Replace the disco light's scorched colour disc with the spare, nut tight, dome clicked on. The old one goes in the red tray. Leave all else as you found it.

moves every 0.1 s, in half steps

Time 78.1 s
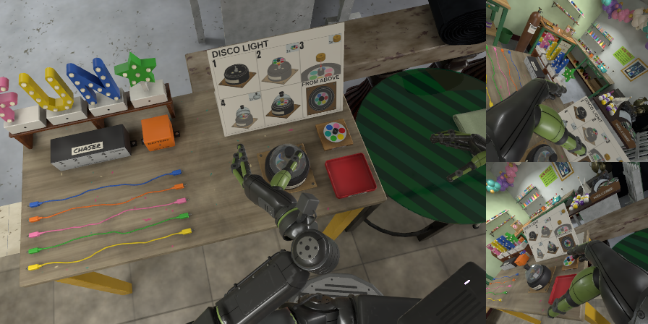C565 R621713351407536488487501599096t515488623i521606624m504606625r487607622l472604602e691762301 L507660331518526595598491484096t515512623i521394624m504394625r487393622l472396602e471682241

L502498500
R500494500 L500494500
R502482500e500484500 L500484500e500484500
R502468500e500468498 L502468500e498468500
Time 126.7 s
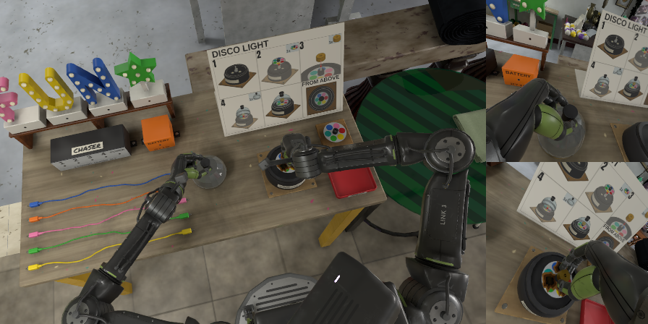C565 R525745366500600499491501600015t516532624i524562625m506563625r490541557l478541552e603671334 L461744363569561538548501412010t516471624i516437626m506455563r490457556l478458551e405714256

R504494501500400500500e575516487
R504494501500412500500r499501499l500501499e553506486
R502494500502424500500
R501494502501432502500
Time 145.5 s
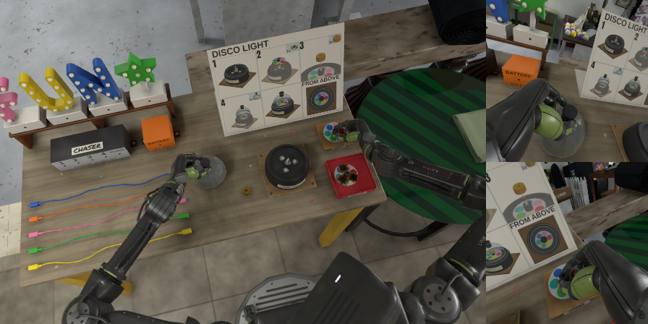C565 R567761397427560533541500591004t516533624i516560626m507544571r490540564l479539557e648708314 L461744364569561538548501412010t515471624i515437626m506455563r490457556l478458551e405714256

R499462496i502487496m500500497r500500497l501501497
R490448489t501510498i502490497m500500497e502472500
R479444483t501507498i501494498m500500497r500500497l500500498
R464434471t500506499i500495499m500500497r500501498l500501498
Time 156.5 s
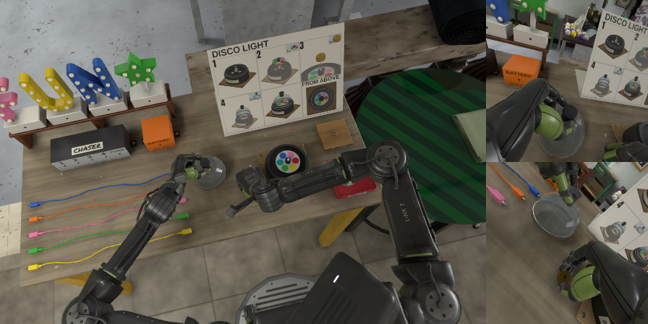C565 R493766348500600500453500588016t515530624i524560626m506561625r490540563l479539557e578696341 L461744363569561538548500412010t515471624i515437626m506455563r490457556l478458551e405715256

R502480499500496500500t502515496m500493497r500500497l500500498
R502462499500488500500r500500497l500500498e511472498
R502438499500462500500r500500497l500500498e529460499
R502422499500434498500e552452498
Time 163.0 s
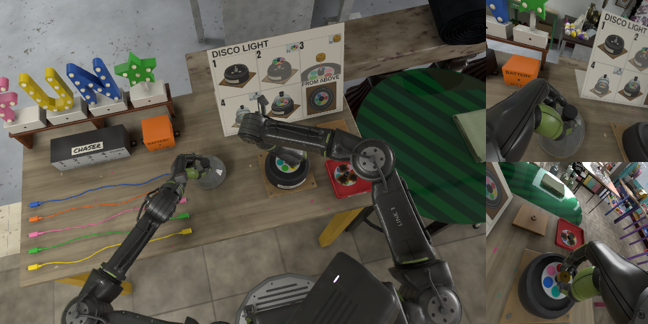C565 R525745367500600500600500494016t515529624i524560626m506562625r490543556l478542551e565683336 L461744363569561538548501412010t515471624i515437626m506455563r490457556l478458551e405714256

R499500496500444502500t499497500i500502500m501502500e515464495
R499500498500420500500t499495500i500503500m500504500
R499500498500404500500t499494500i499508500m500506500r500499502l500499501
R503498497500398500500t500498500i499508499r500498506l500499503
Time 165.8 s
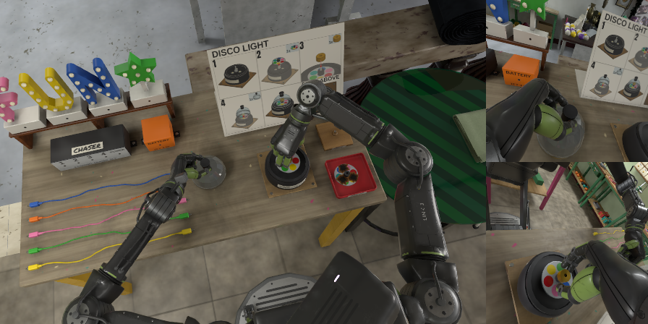C565 R525745367500600499442499418028t515525624i523569625m506568626r491540566l479539560e592701341 L461744363569561538548501412010t515471624i515437626m506455563r490457556l478458551e405715255

hold
Rt500505500i500496500m500494500
R502498499500504500500
R502498499500506500500t500505500i500496500m500494500
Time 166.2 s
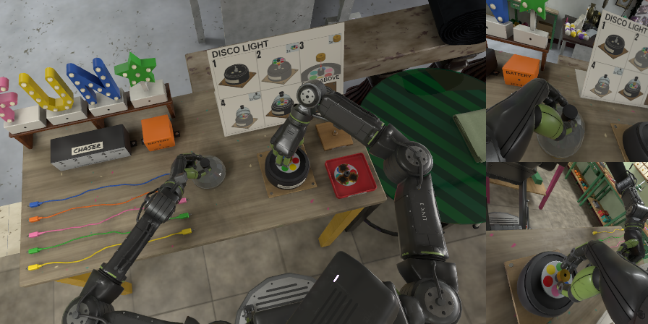C565 R525745367500600499441499419021t515529624i523565625m506564626r491540566l479539560e592701341 L461744363569561538548500412010t515471624i515437626m506455563r490457556l478458551e405715255

R504498499502506500500t500504500i500496500m500499499
R504498499502506500500t500499500i500496500
R504498501500512500500t500504499i500499500m500495499
R504498501500532500500t501511496i499496498m499491497r499500498l500500498e531496499
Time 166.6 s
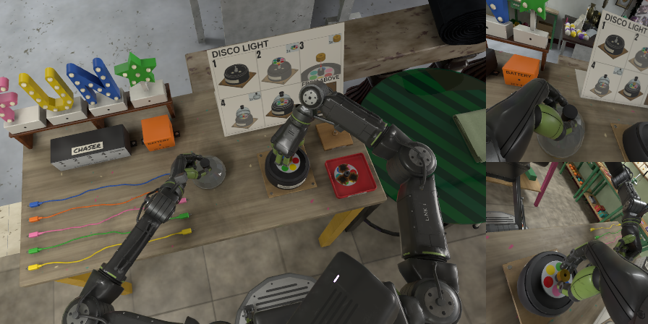C565 R525745367500600500434500425018t515530624i524564626m507563626r490540566l479539560e595701341 L461744363569561538548501412010t515471624i515437626m506455563r490457556l478458551e405715255

R504498499500554500500t502518494i499492497m499488496r500500497
R504498499500576500500t502520493i498489496m499488495r500500497l501500497e577494485
R504496499500594502500r500500497
R504496499501596502500r500500497l501501498e575476479
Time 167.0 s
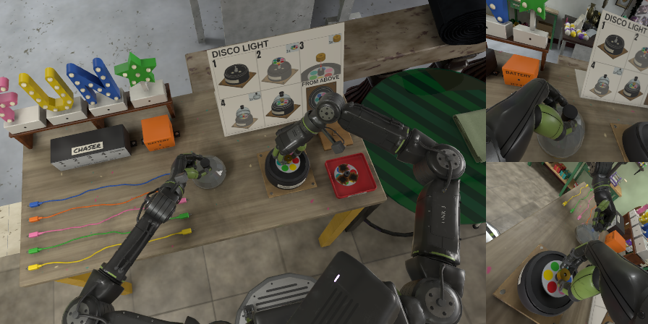C565 R525745367501600500406501466015t515533624i524564625m505562625r490540562l479539557e610699339 L461744363569561538548501412010t515471624i515437626m506455563r490457556l478458551e405715255

R502496499501592502500t501518494r500500497l500500498e561456477
R502496499501584502500r500500497l500500498
R502496499499576504500e524452485
R502496499499572504500r500501498l500501498
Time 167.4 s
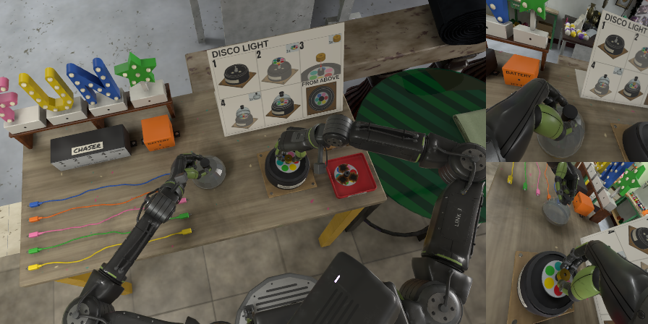C565 R525745366500600499407501536015t515532624i524564625m505561625r490540559l479540554e619690335 L461744363569561538548500412010t515471624i515437626m506455563r490457556l478458551e405715255

R500494498501570502500e491452494
R500494498500572500500t501518494i498490497m501491496r499501498l500501498e480452497
R500496498500572502500
R500496498500580502500t501517494i498491497r500501499
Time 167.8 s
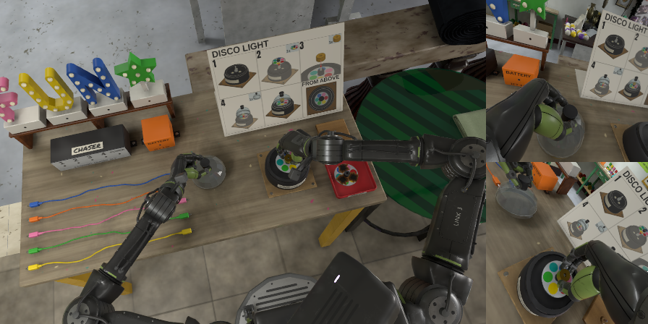C565 R525745366500600500439500579015t515532624i524564625m506561625r490541557l478541552e616681334 L461744363569561538548500412010t515471624i515437626m506455563r490457556l478458551e405715255

R499496498500590502500t501518494r500502499l500501499e435476513
R499496498500598500500t501519493i498490497
R499496498500602500500e408480513
R498496500500604502500
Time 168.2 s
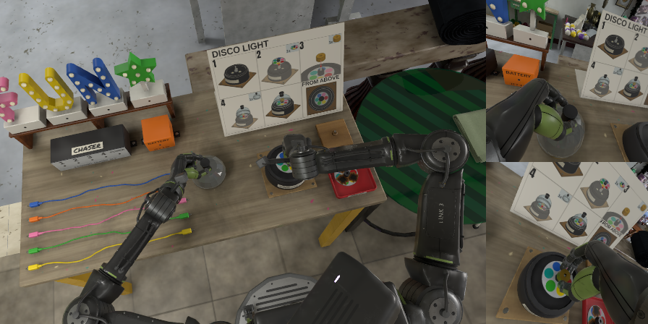C565 R525745366500600500499500600015t514532624i524563625m507561625r490543556l478542551e600677337 L461744363569561538548501412010t515471624i515437626m506455563r490457556l478458551e405715255

R500496500500606500500
R500498498498604500500e403510504
R500498498498604500500t505520493i499492497
R500498498500604500500e417516495
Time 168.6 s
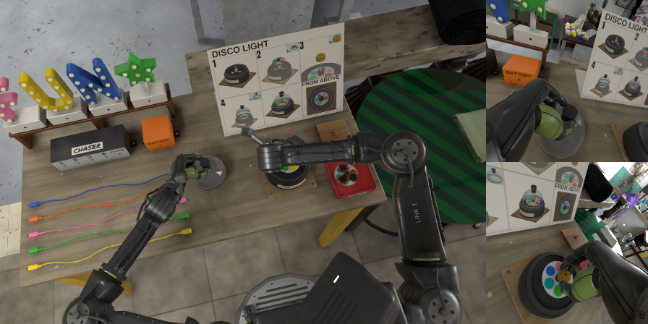C565 R525745366500600500577500564015t512532624i524562625m507562625r490543556l478542551e581679338 L461744363569561538548500412010t515471624i515437626m506455563r490457556l478458551e405715255

R500498498500602502500e421502487
R500498500498604501500e426500482
R500498500498602501500t506520493m499489495e442530492
R500498500500574502500
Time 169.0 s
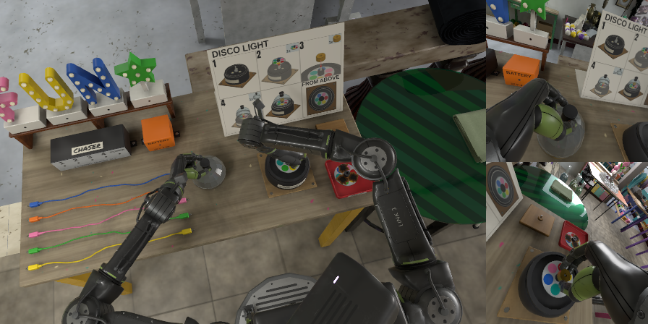C565 R525745367501600501600499495015t513532623i524563625m506562625r490543556l478542551e566681336 L461744363569561538548501412010t515471624i515437626m506455563r490457556l478458551e405715255

R502498499498532501500
Rt506519494
hold
R502498499500500502500t505517495i498492498m500490496
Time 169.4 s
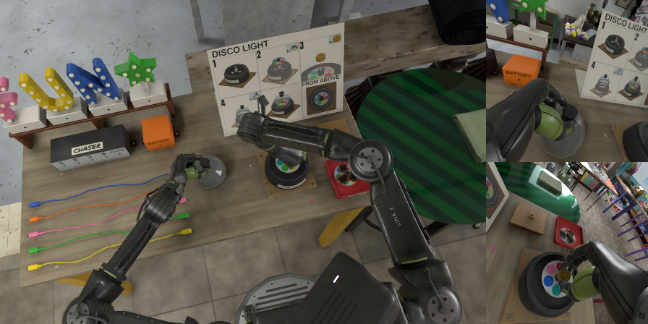C565 R525745366501600500599499488015t514532624i524563625m506562625r490543556l478542551e564683336 L461744363569561538548501412010t515471624i515437626m506455563r490457556l478458551e405715255

R502498499500498502500t502508498i499496499m500496498
R502498500500492502500t499500500i500501500m500501500
R502498500500474502500t499498500i500502500m500503500
R500498498500452500500t500496500i500504500m500504500e512470495
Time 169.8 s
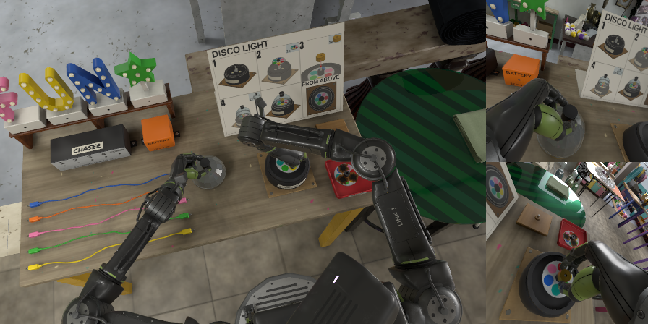C565 R525745367500600501600500502020t513530624i524565625m506565626r490543556l478542551e566682336 L461744363569561538548500412010t515471624i515437626m506455563r490457556l478458551e405715255

R502498499498428500500e520454492
R503498497498408500500i500501500
R503498495498400500500t500499500m500502500r500499502l500499501
R503498495500398500500t501498500r500499504l501498503
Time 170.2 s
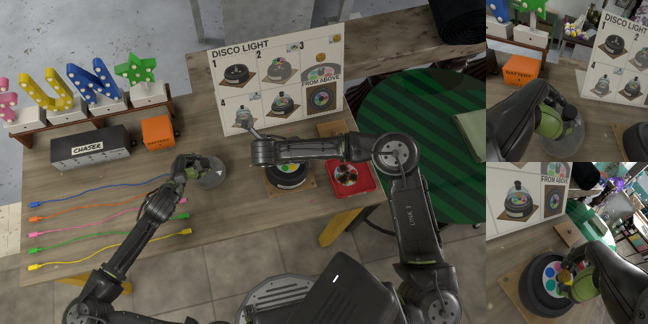C565 R525745367500600500576500565025t514527624i524567625m506568626r490542557l478541552e575674335 L461744363569561538548501412010t515471624i515437626m506455563r490457556l478458551e405715255

R502496499500396500500i499501500l501498506
R502496499500396500500r500499506
R505498497500398500500e589494496
R505498497502398500500r500499505l500500502
